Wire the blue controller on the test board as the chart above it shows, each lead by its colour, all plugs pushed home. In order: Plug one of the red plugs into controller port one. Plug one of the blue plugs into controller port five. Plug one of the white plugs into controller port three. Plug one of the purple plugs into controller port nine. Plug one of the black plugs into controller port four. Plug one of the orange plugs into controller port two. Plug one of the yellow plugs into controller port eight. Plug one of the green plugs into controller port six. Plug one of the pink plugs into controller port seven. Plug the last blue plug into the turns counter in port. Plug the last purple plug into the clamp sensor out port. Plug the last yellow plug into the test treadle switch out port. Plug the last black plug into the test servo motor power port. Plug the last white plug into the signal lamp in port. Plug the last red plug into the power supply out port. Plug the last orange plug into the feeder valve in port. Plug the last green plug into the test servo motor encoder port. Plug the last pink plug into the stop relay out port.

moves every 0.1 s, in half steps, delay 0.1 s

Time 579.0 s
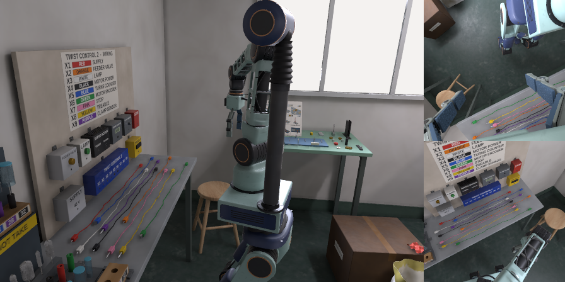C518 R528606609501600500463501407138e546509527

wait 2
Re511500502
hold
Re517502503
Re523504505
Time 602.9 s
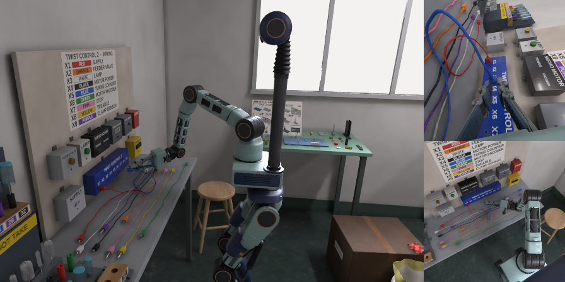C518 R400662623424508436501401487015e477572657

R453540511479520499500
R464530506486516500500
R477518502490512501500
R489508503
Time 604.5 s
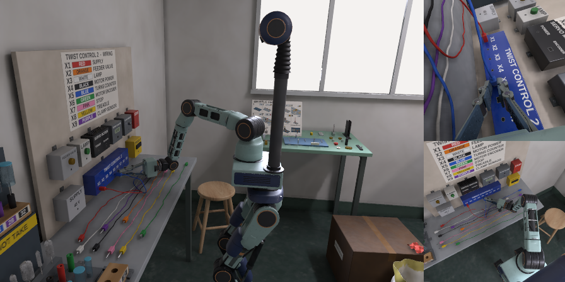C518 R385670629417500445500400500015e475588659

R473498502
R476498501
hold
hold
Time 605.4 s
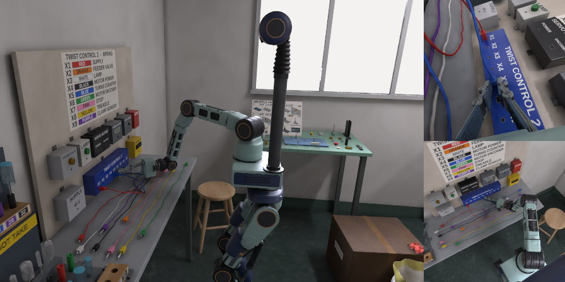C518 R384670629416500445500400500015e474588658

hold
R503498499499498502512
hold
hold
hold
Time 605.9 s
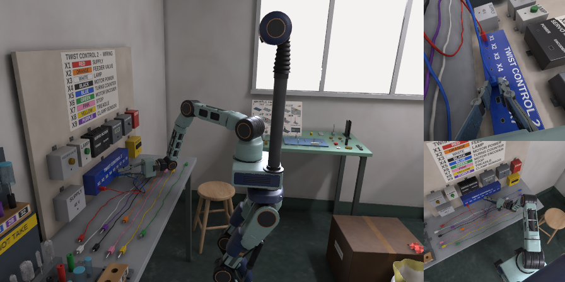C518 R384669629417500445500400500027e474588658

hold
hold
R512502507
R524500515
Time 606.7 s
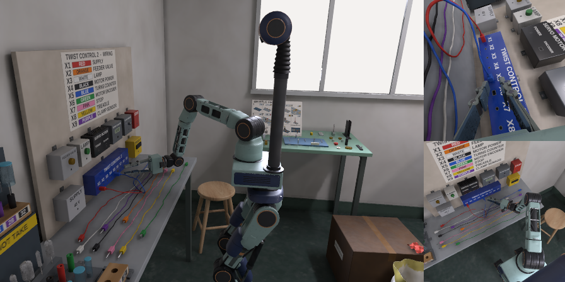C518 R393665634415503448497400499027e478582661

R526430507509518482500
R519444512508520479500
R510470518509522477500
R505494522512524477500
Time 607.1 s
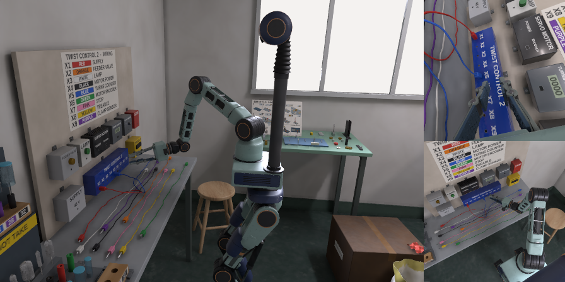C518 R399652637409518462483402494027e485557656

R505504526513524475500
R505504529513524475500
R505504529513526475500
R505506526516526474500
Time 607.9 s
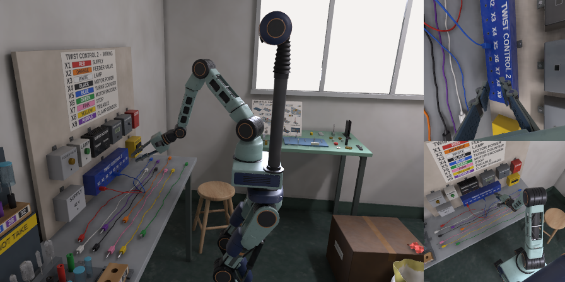C518 R401653649417555504445418488027e491534635

R505504526517522476500
R505504526517522476500
R504504528519522474500
R505506526519522474500
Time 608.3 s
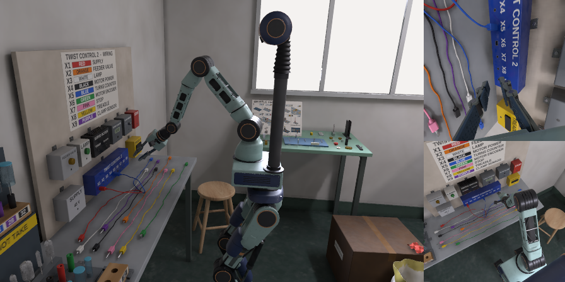C518 R402655655431568524428431489027e489530621

R505504526519520474500
R504504528519520474500
R504504528520518475500
R502502527520516475500
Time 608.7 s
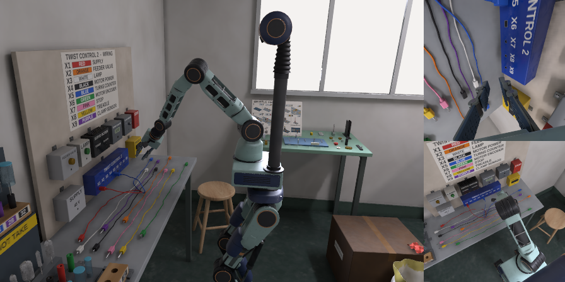C518 R403656661450576542415448493027e483534599

R504500528521516473500
R503500530521516473500
R501502529521516473500
R504506528521514473500
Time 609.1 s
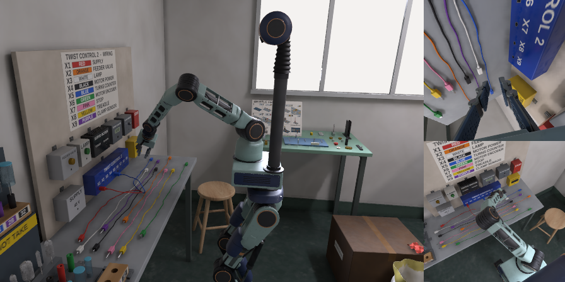C518 R404656668472576558406467497027e475549578

R504516524521512473500
R505528519521512473500
R502550513520510472500
R503564507516508474500
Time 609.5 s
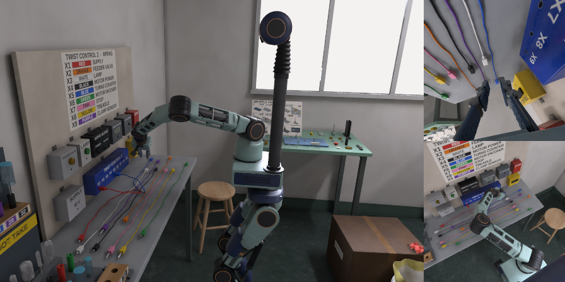C518 R405661672494570571401488503027e468570568

R502554504512506481500
R502534501509502489500
R502518501
hold
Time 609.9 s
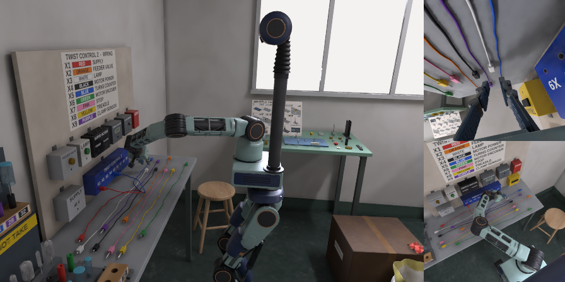C518 R406671673505564577400500506027e464588568

hold
R498500499498500499500
hold
hold
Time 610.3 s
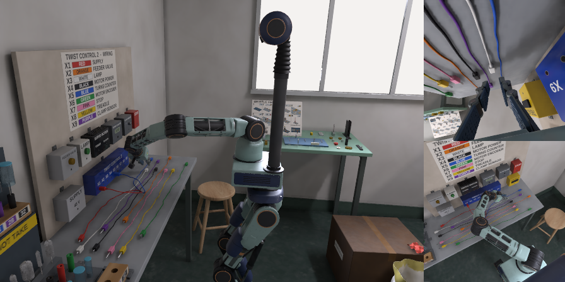C518 R406671673505564576400500506027e463589568

R501508503
R500516507
R499524509
R499530509
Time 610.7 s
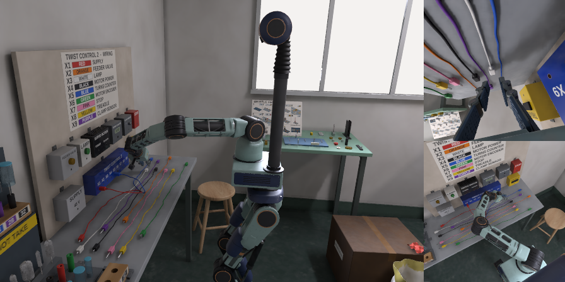C518 R406674674505564576400500506027e463590569

R500530504
R499526502
R500520500
R502514501
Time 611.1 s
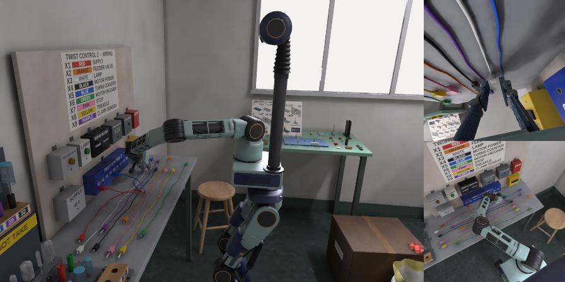C518 R405680675505564576400500506027e462594571

R500506500
hold
R500500500500500500473
hold
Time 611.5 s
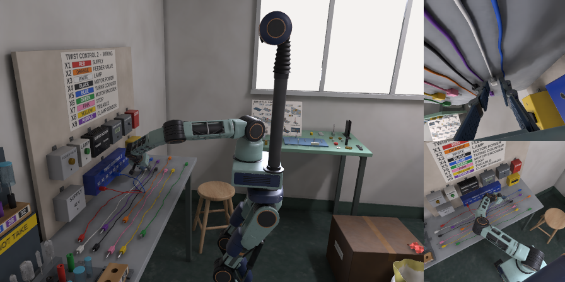C518 R405681675505564576400500506027e462596571

hold
hold
hold
hold
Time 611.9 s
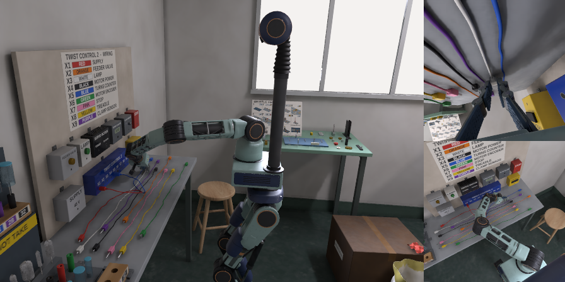C518 R406681675505564576400500506015e462596571

hold
hold
R500488500500498500500
R500472500500494500500
R500450496500490500500
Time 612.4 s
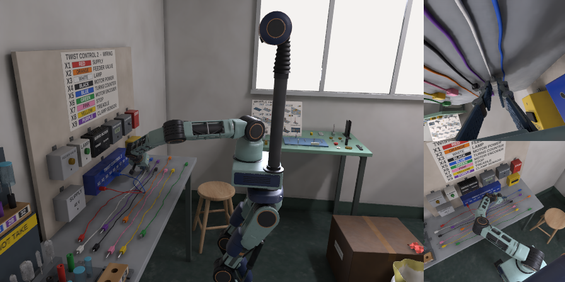C518 R406681675505564576400500506015e462595571

R501432491500484500500
R504418479502476501500
R509414466502472501500
R511412455501470498500
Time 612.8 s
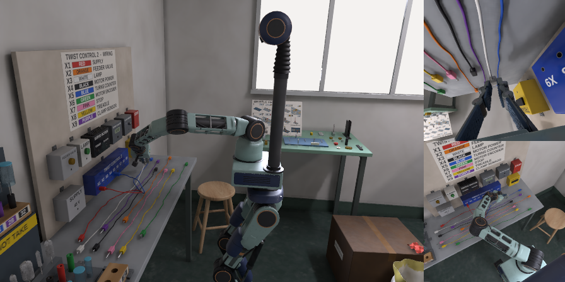C518 R406664671492564576401499489015e469576562

R510412450501466498500
R511412448500466500500
R513416449500468500500
R509424444501466498500
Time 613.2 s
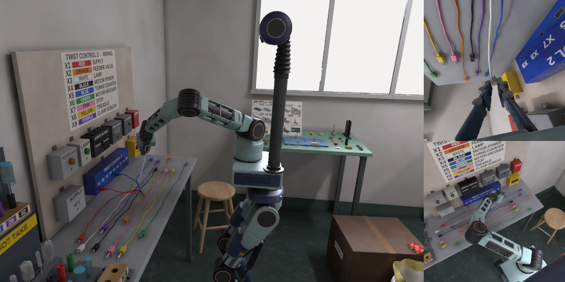C518 R408647662474564572406499467015e480559557

R506440440501464498500
R497474432500466500500
R489506423500466500500
R483530414500466500500
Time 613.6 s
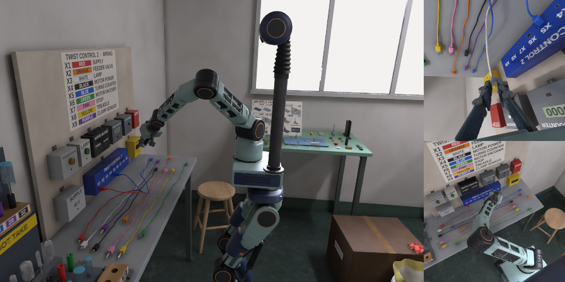C518 R409634648456564563418500443015e496542555

R483542410500464500500
R482548411500464500500
R480548410500464500500
R481548409498464499500
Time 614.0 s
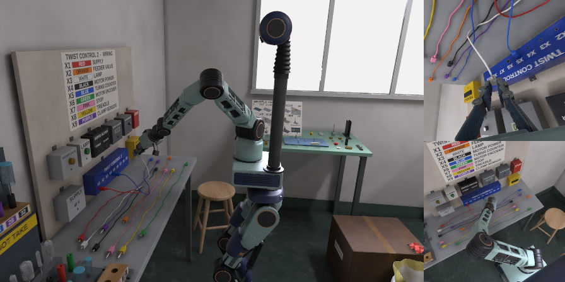C518 R406643628441564549436500423015e500542551

R483546410498464499500e497512489
R480546415500464500500e490522486
R475548423500466500500e481524493
R466544448498470499500e466524510
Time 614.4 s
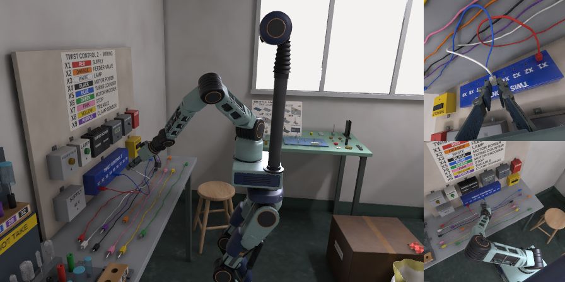C518 R402653608430564531460501408015e499546547

R460544470498472499500
R454540490498476499500
R457536501499478502500
R468526506500484500500
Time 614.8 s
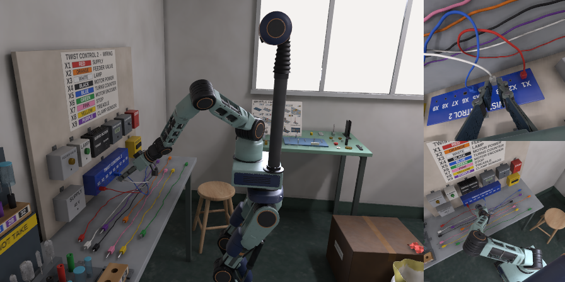C518 R392664600425564515481500402015e487554552

R479516504500490500500
R490508501
hold
hold
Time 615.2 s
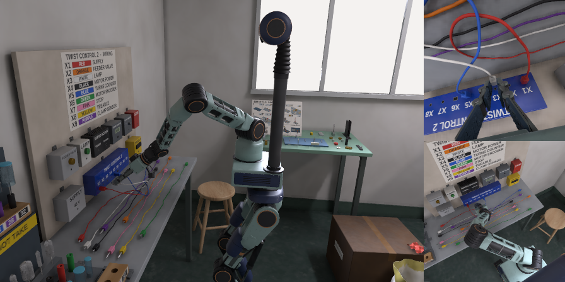C518 R388667601424564509488500401015e484556555

hold
R492494505
R486490508
R483488508
R481490507
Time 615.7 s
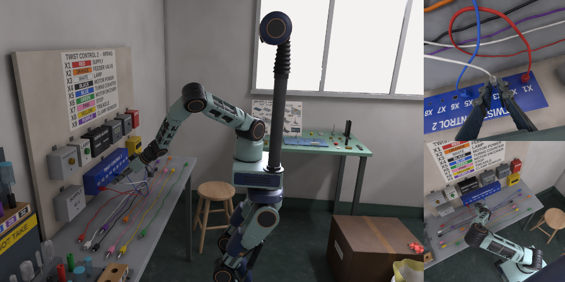C518 R386666602424564510488500401015e483555557

R482496506
R482500503
R478500501
R472498504
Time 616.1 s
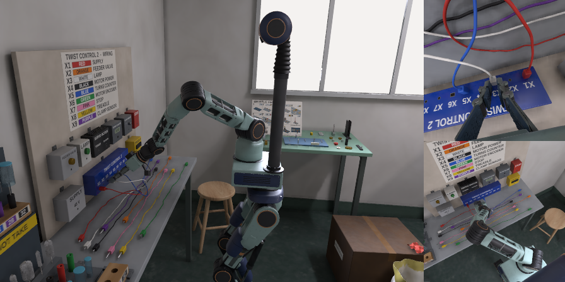C518 R383665603424564509488500401015e481555559

R469500504
R469500504e488514504
R475500503e492516497
Re493514496
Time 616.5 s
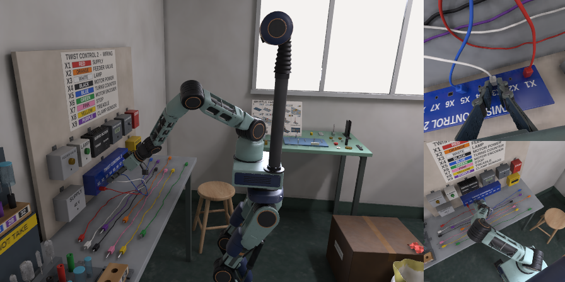C518 R381665603425566510488501401015e480554561

hold
hold
R487500502500500504500
R500498500
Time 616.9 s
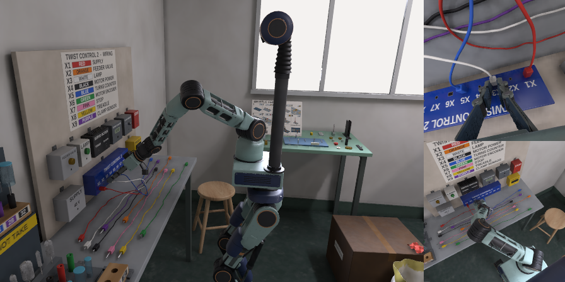C518 R381665603425566510488501401015e480554561

R503498499499500502500
hold
hold
R502498501502500501512
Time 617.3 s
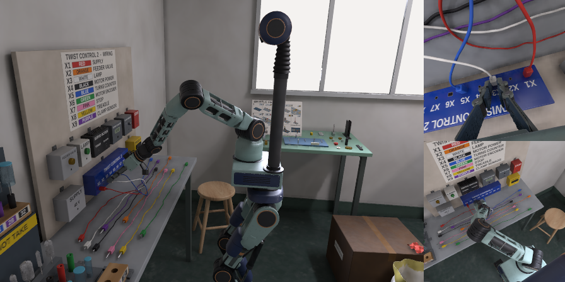C518 R381665603425565509488500401015e480554561

hold
hold
hold
hold
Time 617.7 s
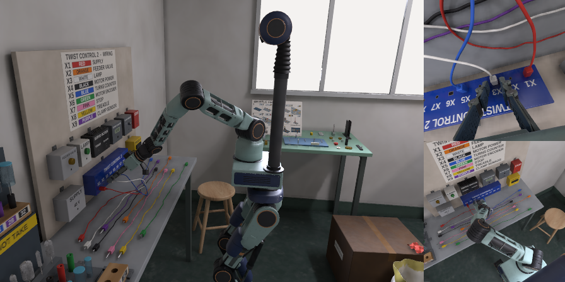C518 R381665603425565509488501401027e481554560

hold
R511492497
R521482496
R536466494500496500500e528466496
R546456493500490500500e537452504
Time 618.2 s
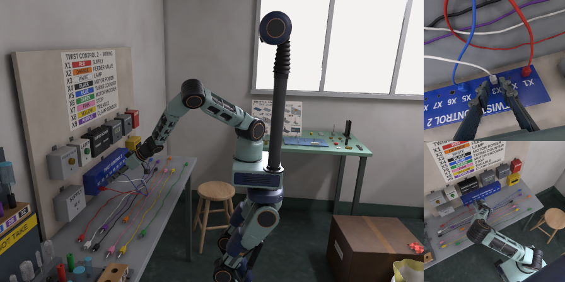C518 R383663603425565509488501401027e482552560

R546454486500482500500e534446521
R536460480500474500500e524450534
R522476464498466499500e511466532
R511490448498462499500e500482526
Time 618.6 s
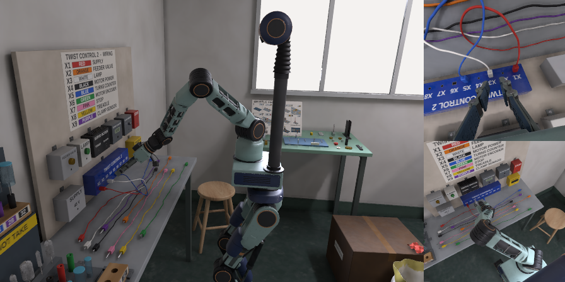C518 R393653600424565500501501400027e490541563

R504500437500462500500e495494520
R498502431500462500500e491500515
R498504431500462500500e486506510
R499506429500462500500
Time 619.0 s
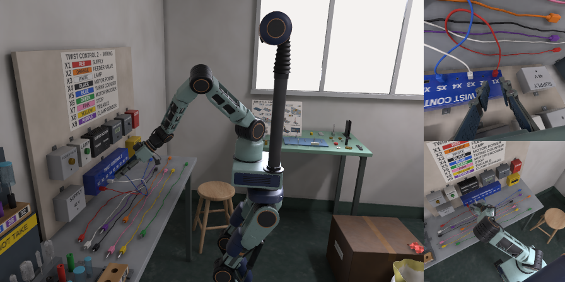C518 R394652587427565478529501404027e489539567

R499506429499462502500
R499506429497462501500
R498506431498462499500e485516502
R500504432500462500500e485520498
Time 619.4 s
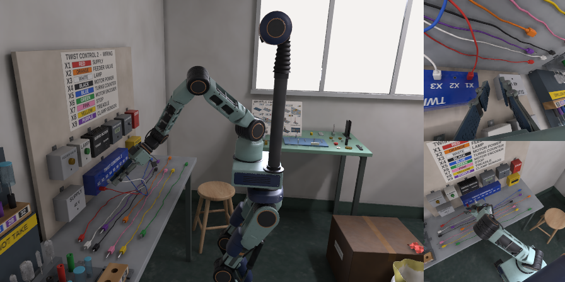C518 R394654571436564458555500417027e486541569

R501504430500462500500e482520498
R501504430500462500500e480522497
R499506429500462500500e480526497
R500506432498464499500e479530496
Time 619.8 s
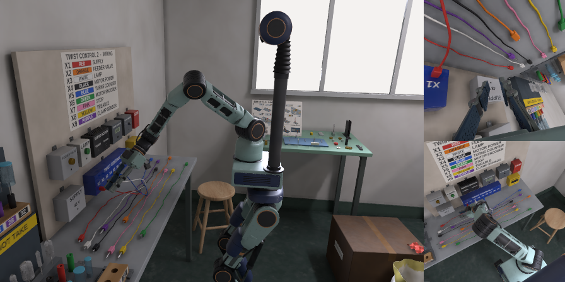C518 R394655555451565441577500437027e482546568

R500504432497464501500
R500508432499462502500
R501518442500464500500
R501532453500466500500
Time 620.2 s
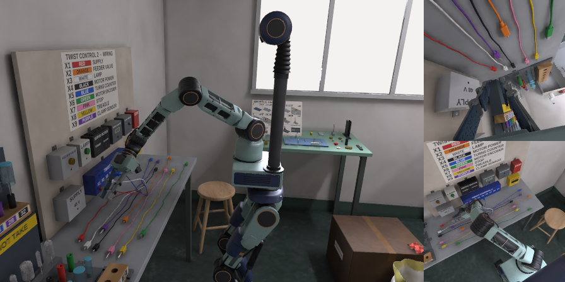C518 R394656540470564430592500461027e478553567

R501552472499470502500
R500564488497476501500
R501554498497484501500
R501536498500490500500
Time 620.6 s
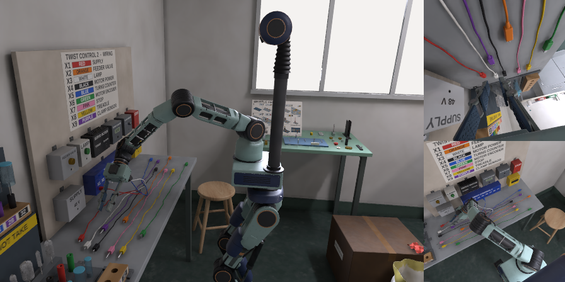C518 R395668534488564424599499484027e468568569

R500516500
hold
R500500500499500502500
R500500500
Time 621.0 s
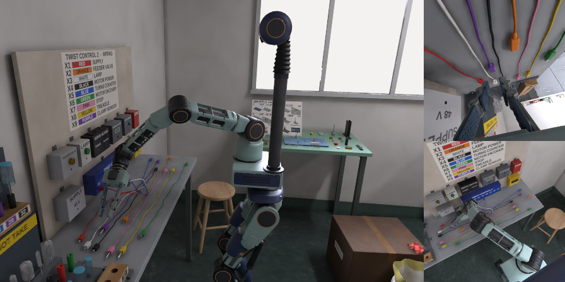C518 R395672534490564424599500487027e467571570

hold
hold
R499508497
R501518494
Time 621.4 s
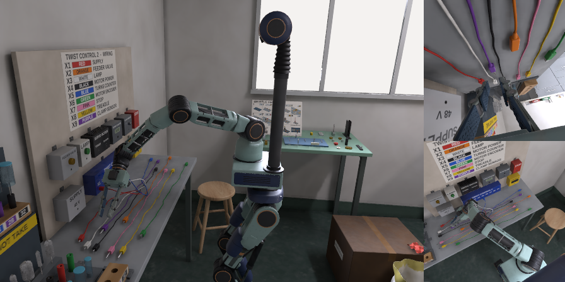C518 R395672533490564424599500488027e467571570

R501528491501498498500
R500532493
R500532496e493530493
R501528498
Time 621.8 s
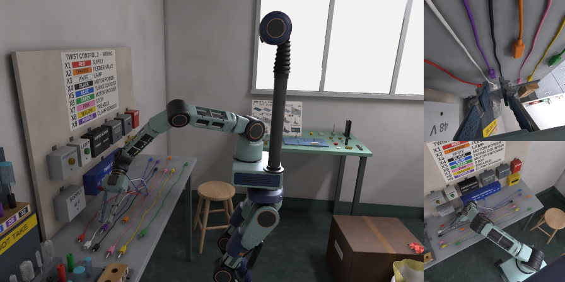C518 R395678532492564424599499489027e466575569

R500520500
R499512502
R500506500
hold
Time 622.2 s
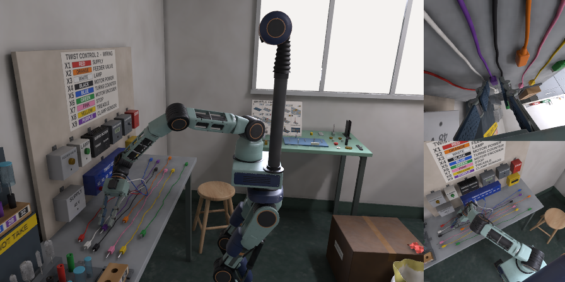C518 R395682532492564424599499488027e465579569

hold
R500500500500500500473
hold
hold
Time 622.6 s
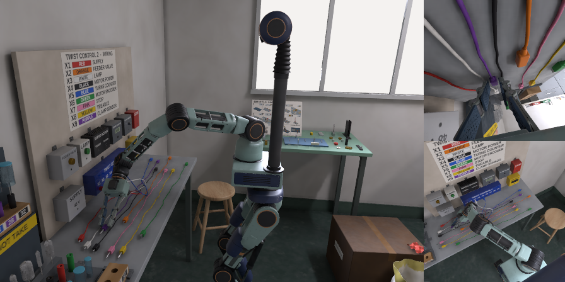C518 R395682532491564424599500488020e465579569

hold
hold
hold
hold
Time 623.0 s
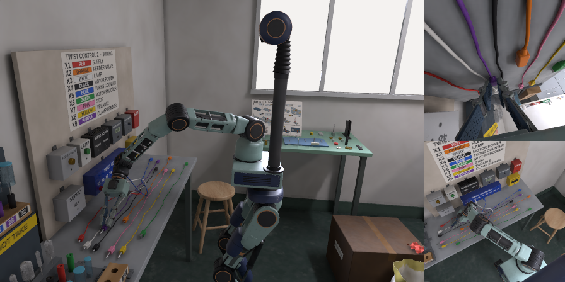C518 R395682532491564424599499488015e465579569

hold
R500488500500502500500
R499472502500506500500
R501450506502510501500
R503434511500514500500
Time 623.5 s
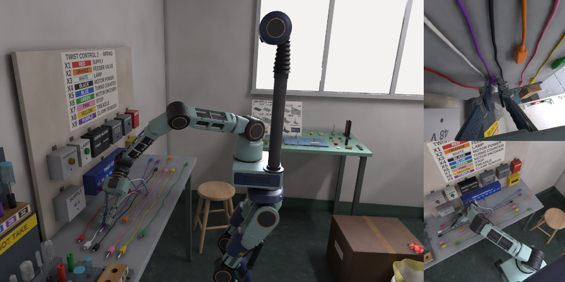C518 R395679532490564424599500486015e466576568

R504426528500520500500
R506424548500524500500
R511424563500524500500
R511426570499524497500e538430514
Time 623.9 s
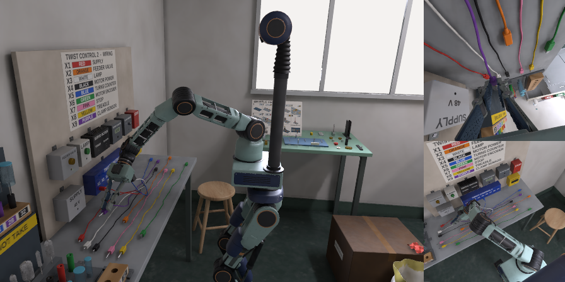C518 R396664538478564427596501471015e473559568

R510426572499524497500
R510426572500524500500
R510428572500524500500
R511430570498524499500
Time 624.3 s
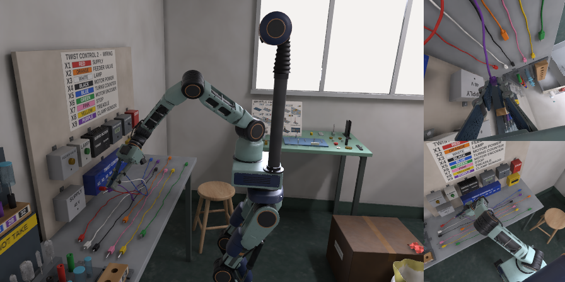C518 R398647554464564432588501453015e482543573

R510440575501524498500e542450519
R512454580501524498500e536460518
R513480586500526500500e520474522
R512506594500526500500e504488524
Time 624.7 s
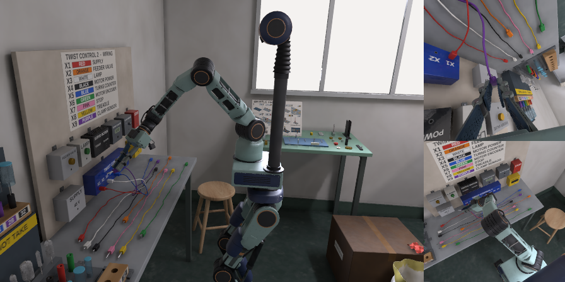C518 R401634571452564440578500437015e492532578

R512522599500526500500e491500523
R512528599500526500500e485506521
R513530597500526500500e480510521
R515530598501526498500e477512521
